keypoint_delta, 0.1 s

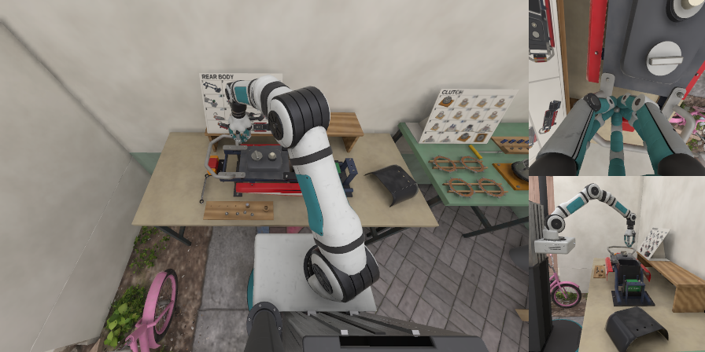R -114 636 631, -5 100 3, -68 -1 -73, 7, tips 0 -12 147, 11 -4 147, 7 9 146, -7 9 147, -11 -4 146. Base. Head 0 57. Camera 906, 0 84 54, 100 0 0

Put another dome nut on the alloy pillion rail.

R509517519490500498506501503t500512494i484504491m494488492r508487491l514502492 B500500500
